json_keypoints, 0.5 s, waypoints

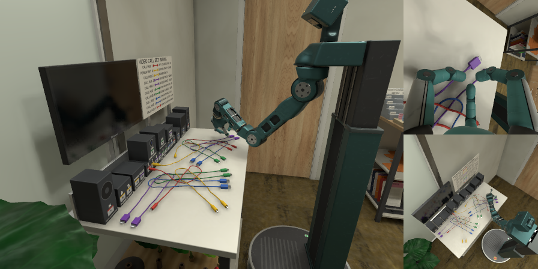R 441 -337 40, -38 -43 -82, -92 30 27, 21, tips 0 -19 137, 16 9 137, -16 9 137. Base. Camera 297 1013 535, 21 -91 -35, -98 -22 -1
{"arm": {"points": [487.1, -285.1, 137.7, 459.9, -342.7, 33.9, 422.4, -330.6, 45.1], "thumb": [0.0, -18.9, 136.6], "index": [16.4, 9.5, 136.8], "middle": [-16.1, 9.3, 136.9]}, "base": [0.0, 0.0, 0.000]}

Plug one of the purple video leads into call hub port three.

{"arm": {"points": [486.4, -297.0, 136.2, 456.2, -353.3, 32.5, 419.3, -340.6, 44.4], "thumb": [0.0, -18.5, 136.6], "index": [16.8, 10.0, 137.0], "middle": [-16.1, 9.0, 137.0]}}
